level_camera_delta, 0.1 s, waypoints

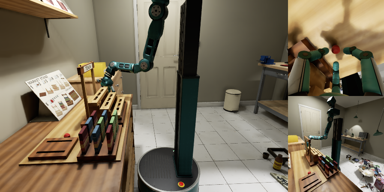R -297 408 1216, 0 100 1, 86 0 52, 46, tips 0 -31 152, 27 16 152, -27 15 152. Base. Camera 472, -1 32 95, 100 3 0

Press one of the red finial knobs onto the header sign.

R500504500500500500501t500500500i500500500m500501500 B500500500
